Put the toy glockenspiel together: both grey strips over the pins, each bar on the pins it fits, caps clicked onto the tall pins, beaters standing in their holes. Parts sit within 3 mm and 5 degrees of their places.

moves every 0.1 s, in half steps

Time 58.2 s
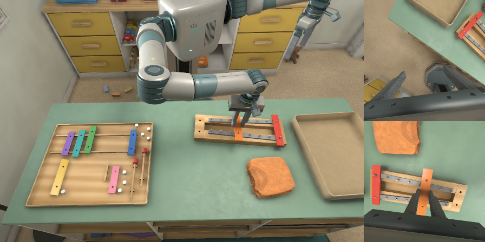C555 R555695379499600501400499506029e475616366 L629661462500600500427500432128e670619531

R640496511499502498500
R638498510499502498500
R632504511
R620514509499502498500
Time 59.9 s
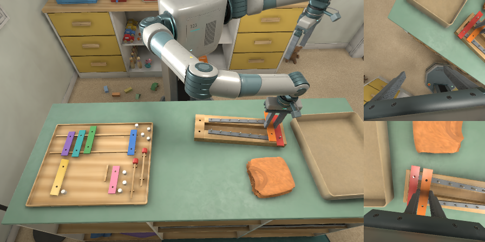C555 R594701381500600500400500508029e509622376 L629661462500600500427500432128e670619531

hold
R496500501500502500500
R496504499
R496508499
R498510499
R498510501
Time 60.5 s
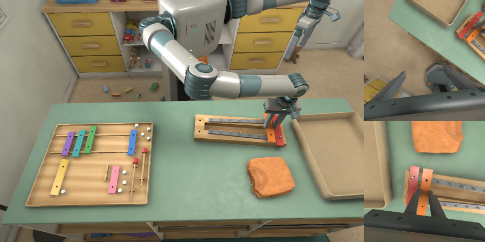C555 R593703381500600500400500509029e509623376 L629661462500600500427500432128e670619531

R498510501
R498510501
R498512501
R498510501
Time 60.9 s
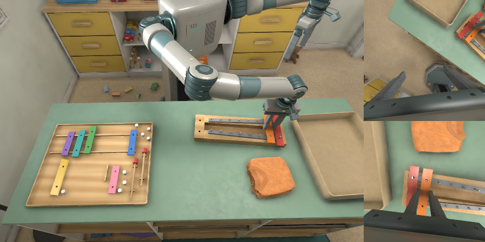C555 R594705381500600500400500509029e509625376 L629661462500600500427500432128e670619531

R498510501
R498510501
R498512501
R498510501
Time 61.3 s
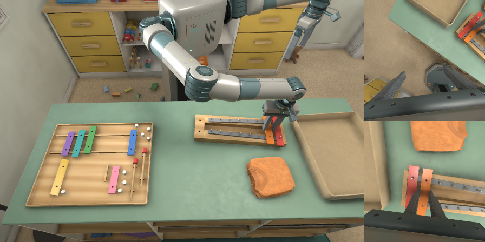C555 R594707381500600500400500509029e509626376 L629661462500600500427500432128e670619531

hold
hold
hold
R498498501500500500510
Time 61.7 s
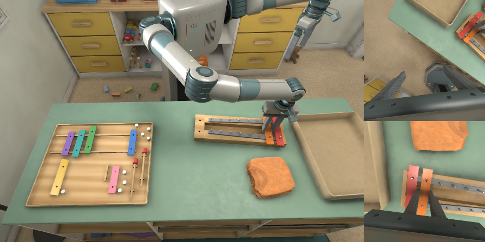C555 R594708381500600500400500509029e509626376 L629661462500600500427500432128e670619531

R498498501500500500503
R498494499
R498478499
R492456500
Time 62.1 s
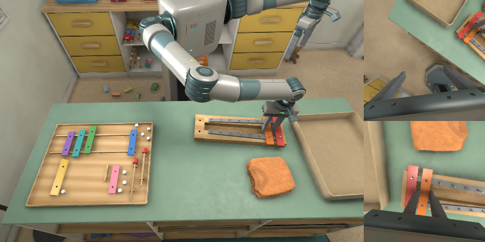C555 R594708381500600500400500509032e509626376 L629661462500600500427500432128e670619531

R470436496
R441428487499500502500
R407446478500500506500
R381470472502500509500
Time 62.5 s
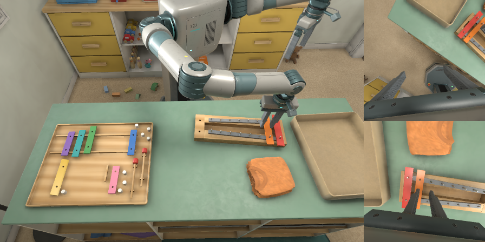C555 R588698380499600500400499509032e502619373 L629661462500600500427500432128e670619531

R365492470502498509500
R359500470502498509506
R359500470502498509500
R359500470501498511500e390492479
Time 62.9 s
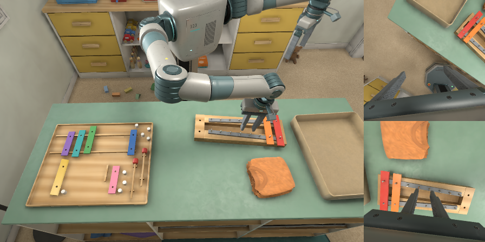C555 R563696374494600500400494508038e482617367 L629661462500600500427500432128e670619531

R359500468501498511500e388490485
R359502468501498511500
R359500468502498509500
R359502470502498509500
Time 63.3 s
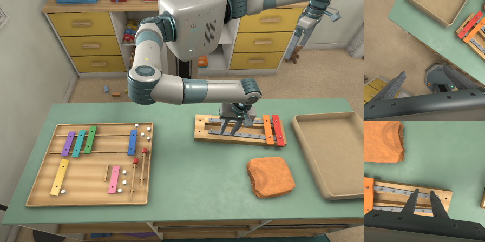C555 R539697369489599501401489506038e462616365 L629661462500600500427500432128e670619532

R359502470501498511500
R359500470499500510500
R359500468499500510500
R359500468500500508500e388504520
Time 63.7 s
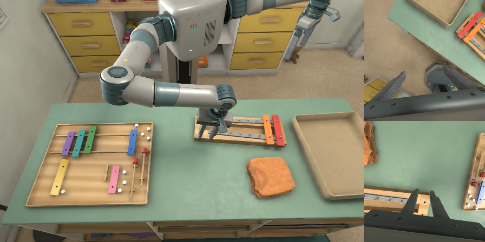C555 R515697363484599500401484506038e442617366 L629661462500600500427500432128e670619531

R359500468502498509500
R361500471501498511500
R361500471501498511500
R361500469499498510500
